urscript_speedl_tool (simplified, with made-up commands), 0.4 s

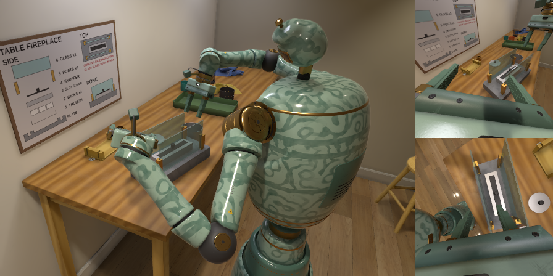R -26 504 1078, -26 91 -32, -77 0 64, 55. L -201 460 805, -23 26 94, 95 29 15, 110. Base. Camera 761, 3 50 87, 100 -6 0

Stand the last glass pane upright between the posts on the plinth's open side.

right: speedl(in_tool([-0.151, 0.010, -0.142, -0.12, 0.01, 0.28]), a=5)
right: rq_move(128)
left: speedl(in_tool([0.000, 0.000, 0.000, 0.00, 0.00, 0.00]), a=5)
left: rq_move(0)
set_base([0.000, 0.000, 0.000])
